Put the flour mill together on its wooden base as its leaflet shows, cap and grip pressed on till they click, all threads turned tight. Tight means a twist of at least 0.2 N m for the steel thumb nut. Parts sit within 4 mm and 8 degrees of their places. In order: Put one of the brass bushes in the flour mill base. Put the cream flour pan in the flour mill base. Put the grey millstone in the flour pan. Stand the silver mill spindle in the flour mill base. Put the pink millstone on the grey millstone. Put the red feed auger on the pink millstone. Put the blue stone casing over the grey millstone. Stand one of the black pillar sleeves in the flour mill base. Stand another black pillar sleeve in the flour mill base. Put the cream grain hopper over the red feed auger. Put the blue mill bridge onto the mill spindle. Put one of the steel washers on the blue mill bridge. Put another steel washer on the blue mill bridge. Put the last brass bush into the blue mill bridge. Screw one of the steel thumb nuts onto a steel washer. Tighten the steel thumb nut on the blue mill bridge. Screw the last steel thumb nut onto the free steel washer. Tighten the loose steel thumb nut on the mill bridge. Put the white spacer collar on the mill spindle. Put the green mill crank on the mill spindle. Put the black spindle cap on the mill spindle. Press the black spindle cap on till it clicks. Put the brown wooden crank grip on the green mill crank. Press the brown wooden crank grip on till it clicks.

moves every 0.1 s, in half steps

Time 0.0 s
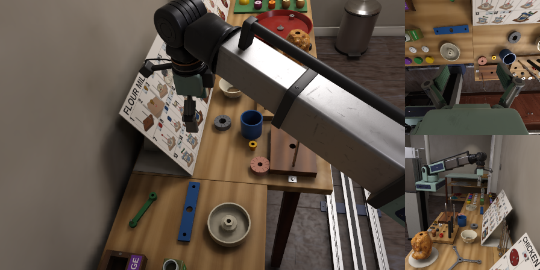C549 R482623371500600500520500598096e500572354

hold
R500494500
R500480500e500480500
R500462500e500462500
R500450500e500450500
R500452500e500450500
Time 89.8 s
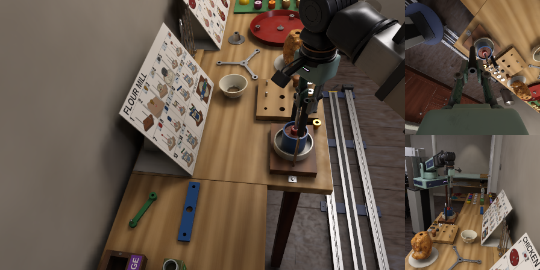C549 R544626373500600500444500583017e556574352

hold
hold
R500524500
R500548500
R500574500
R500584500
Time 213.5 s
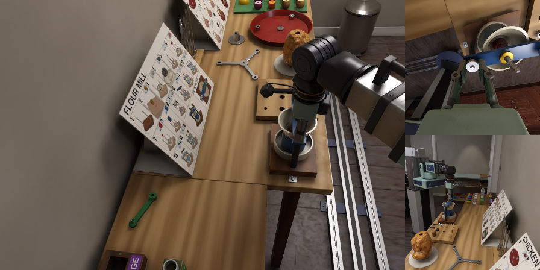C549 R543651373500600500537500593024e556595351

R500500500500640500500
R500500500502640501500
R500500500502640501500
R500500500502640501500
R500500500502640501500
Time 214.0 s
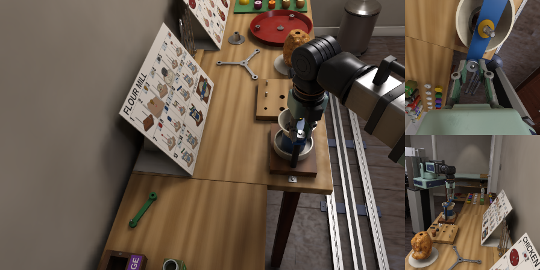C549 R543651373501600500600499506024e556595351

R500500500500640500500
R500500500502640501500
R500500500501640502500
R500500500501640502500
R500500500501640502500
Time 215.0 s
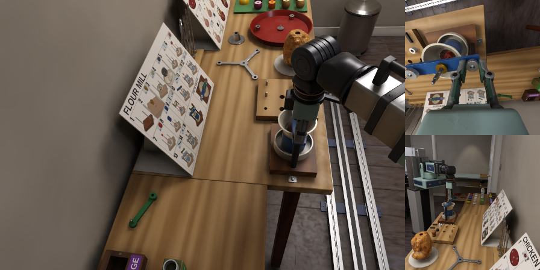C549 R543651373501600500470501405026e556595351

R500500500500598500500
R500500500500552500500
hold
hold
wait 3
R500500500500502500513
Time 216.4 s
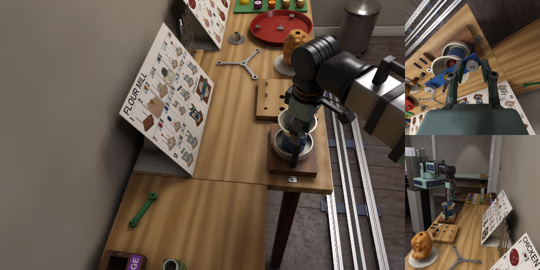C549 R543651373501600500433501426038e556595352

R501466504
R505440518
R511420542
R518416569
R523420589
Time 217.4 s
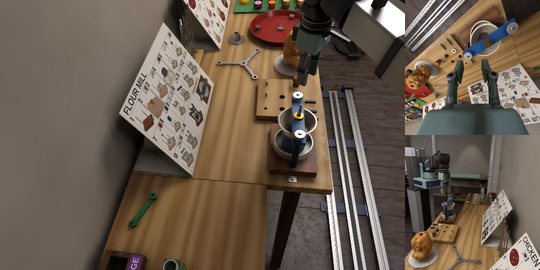C549 R552629405500600500433500426038e561576380

R529540614
R527566600
R522588585
R519604567
R513614551
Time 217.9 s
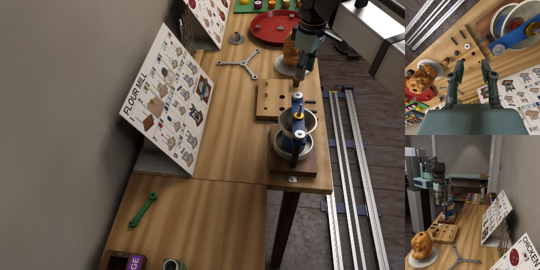C549 R556643423501600500433500426038e564588400

R510620538
R507624527
R505622518
R504616509
R503592505
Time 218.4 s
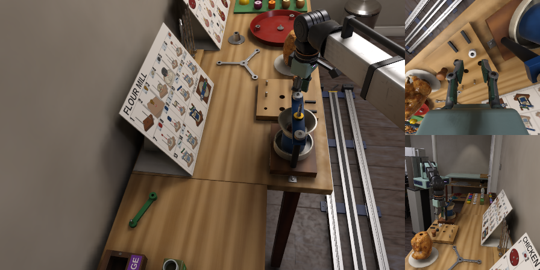C549 R558671429501600500433500426038e565610405

R501554502
hold
hold
hold
R498518499
R498536499
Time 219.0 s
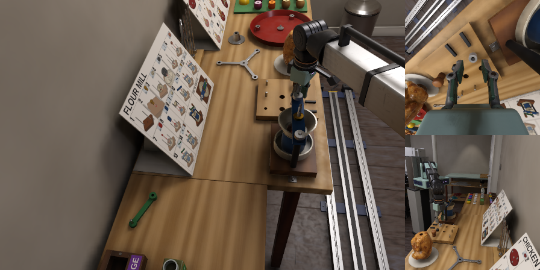C549 R558676429501600500433501426038e566616406

R498550499
R500548500
R500532500
hold
R500504500
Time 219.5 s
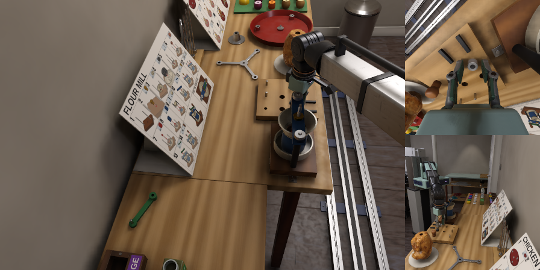C549 R558684430501600500433501426038e565623406

hold
hold
R500500500499500502475
hold
hold
hold
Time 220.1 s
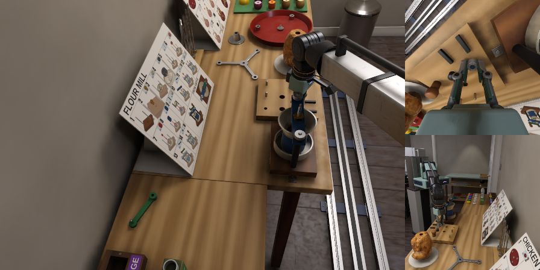C549 R558684429500600500433500426020e566623406

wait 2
R500486500
R500464500500500500490
R499432498
R498402493
R495384486
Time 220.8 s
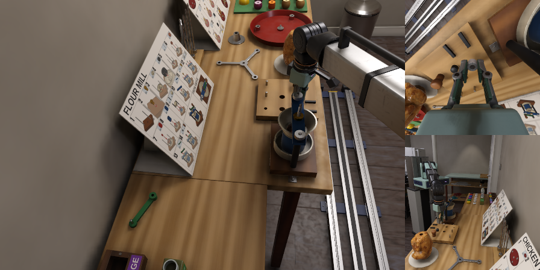C549 R558675429500600500433500426020e566615405

R494376478
R490378468
R487382457
R484388444
R482398431
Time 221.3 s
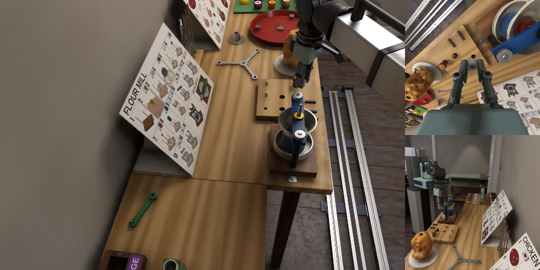C549 R556649422500600500433500426020e564593398

R477410417
R472424405
R468442396
R466464389501500498500
R470490398
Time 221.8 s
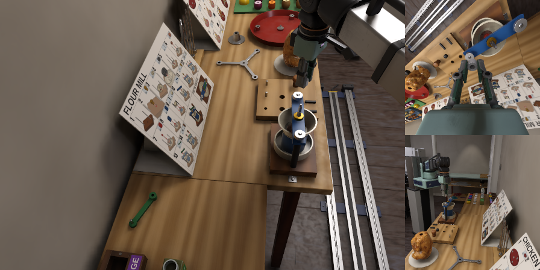C549 R550634402500600500433500426020e560580379

R475512418
R485522448
R493518473
hold
hold
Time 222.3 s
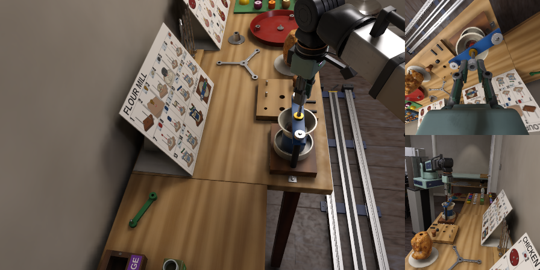C549 R547636391501600501433501426020e557582368

hold
R500514500
R500528500
R499534498
R499528498
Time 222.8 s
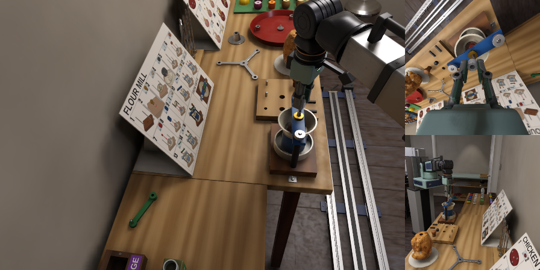C549 R547640391501600500433501426020e557585368

R500524500
R500526500
R500526500
R500524500
R500526500
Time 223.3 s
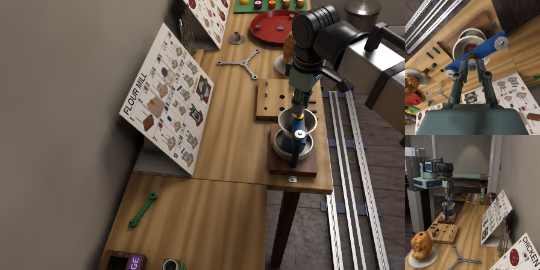C549 R546646390501600501433501426020e557590368

R500530500
R500524500
hold
hold
hold
R500500500500502500518
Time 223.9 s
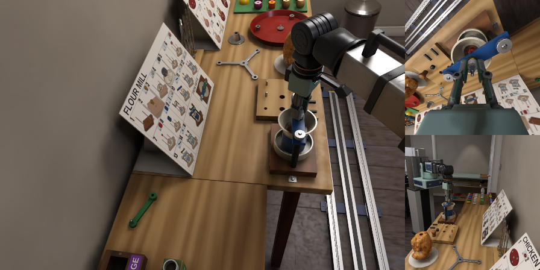C549 R547649390501600501433501426020e557593368

hold
hold
hold
hold
hold
R498486499500498500500
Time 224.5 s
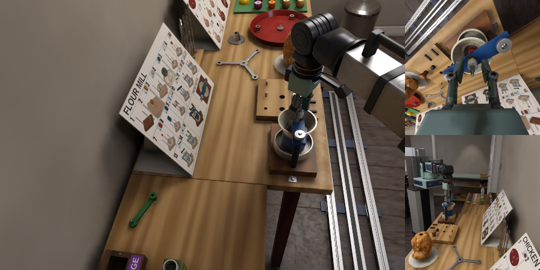C549 R547649390501600501432501426038e557593368

R496458499500494500500
R481430495500484500500
R456412486500472500500
R423420477500460500500
R394442469500454500500
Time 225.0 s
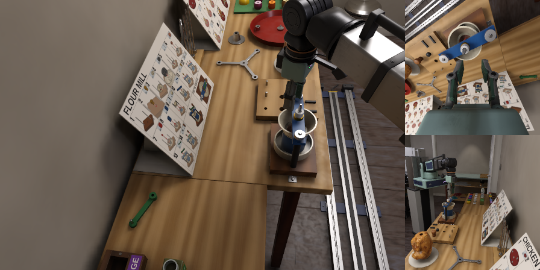C549 R540636389501600501443501418038e552582366

R377470464500452500500
R367492462500452500500
R364510459498454501500
R364522459498456501500
R366530459498456501500
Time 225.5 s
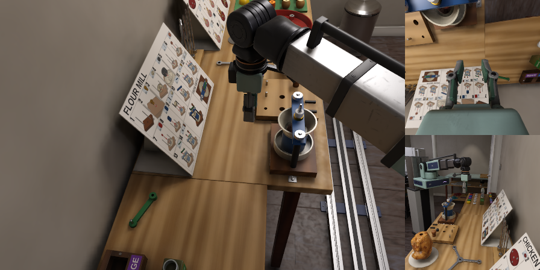C549 R510634380501600500478501403038e528580361

R368536460499458502500
R370542460499458502500
R372548461499460502500
R372552461500460500500
R374558461500460500500
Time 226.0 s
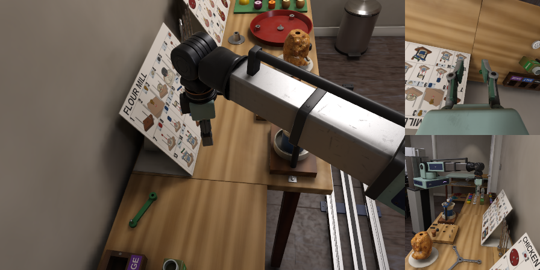C549 R485643372500600500505500400038e504588355

R375562464500460500500
R379566465499460502500
R383572466499460502500
R385578465499460502500
R391584466499460502500
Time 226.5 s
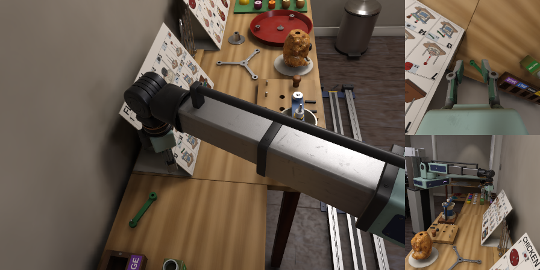C549 R457659364500600500537500407038e480600350

R397592468500458500500
R414596474500460500500
R437594481500464500500
R463576490499474502500
R483544495
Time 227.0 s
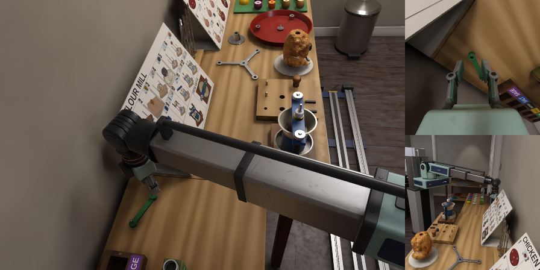C549 R442677359500600500559500419038e464617347

hold
hold
hold
R496514499
R494530498
R494546498
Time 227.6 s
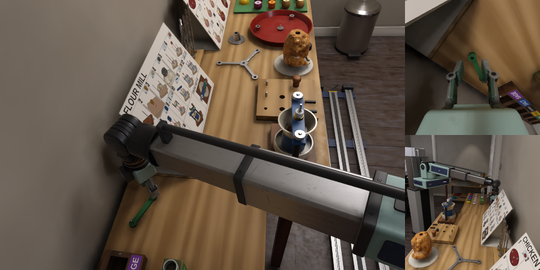C549 R441681359499600500560500420038e463621346

R496550499
R500546500
R499540502
R500528500
hold
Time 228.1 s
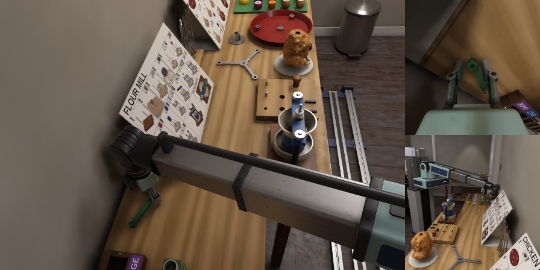C549 R441690359500600500560500420038e462629346

hold
hold
hold
R500500500499500498475
hold
hold
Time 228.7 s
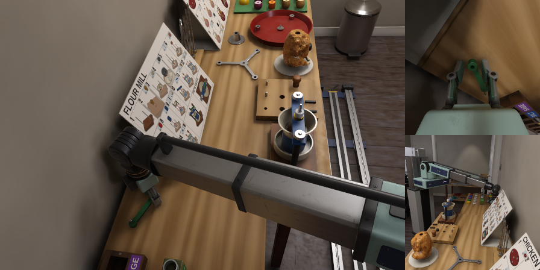C549 R441691359500600500560499420031e462629347

R500500500500500500500
hold
hold
R502488501500498500500
R502468501500490500490
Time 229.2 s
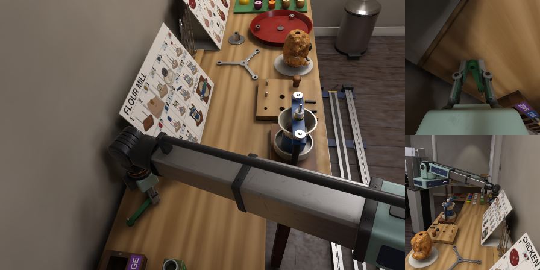C549 R441690359500600500561500421021e462629347

R508450502500480500500
R514442504500468500500
R523444508500458500500
R528444510500454500500
R536448512500452500500
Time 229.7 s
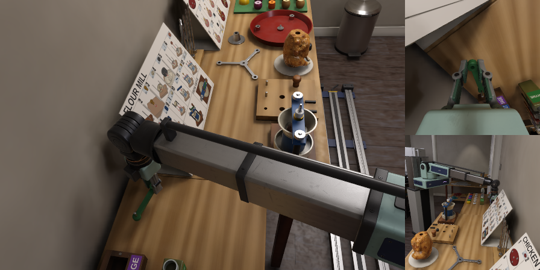C549 R445678360500600500579500439021e465619347

R541450511500452500500
R544452514500452500500
R546454515500454500500
R546456515500454500500
R548458513500454500500
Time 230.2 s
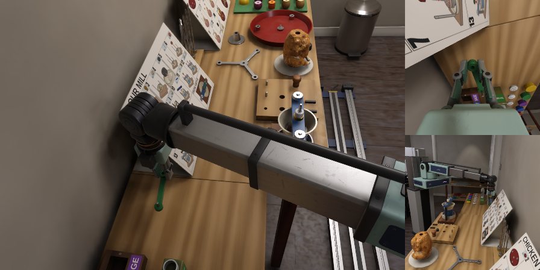C549 R454668363500600500595500470021e474610349

R552458514500452500500
R554460517500452500500
R554460517500452500500
R554462517500454500500
R554462517500454500500
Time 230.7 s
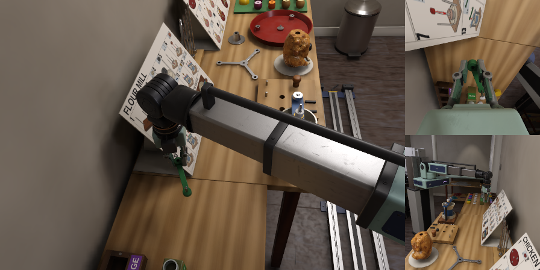C549 R465660367500600500600500505021e485603351

R554464517500452500500
R556464515500452500500
R558464516498452499500
R558466516498454499500
R557466518500454500500
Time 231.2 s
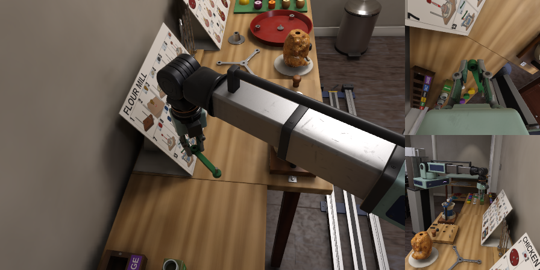C549 R477652370500600499592501539021e496596354

R557468518501452498500
R557468518501452498500
R557468518501452498500
R559468518500454500500
R559470518500454500500
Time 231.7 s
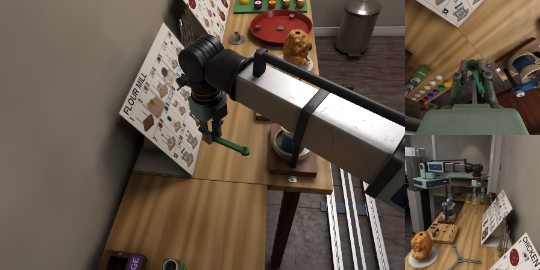C549 R490645374500600499573500568021e507590357

R559472518500452500500
R557474518500452500500
R557472518500452500500
R558474516500454500500
R557474518500452500500
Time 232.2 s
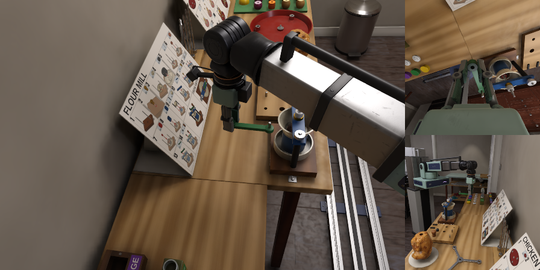C549 R501640377500600499548501588021e518585359

R558476516500452500500
R557476518501452498500
R557478518501454498500
R557480518501454498500
R557482518500454500500
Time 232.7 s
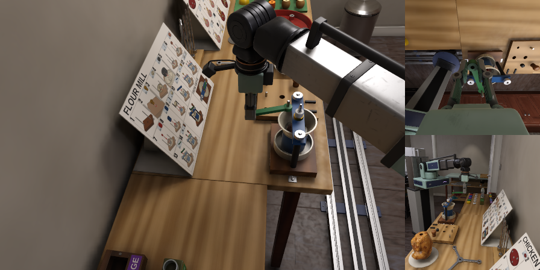C549 R514634381501600499512501599021e528581362

R558482516500452500500
R556482515500452500500
R556484515500452500500
R554486517500452500500
R554488517500452500500
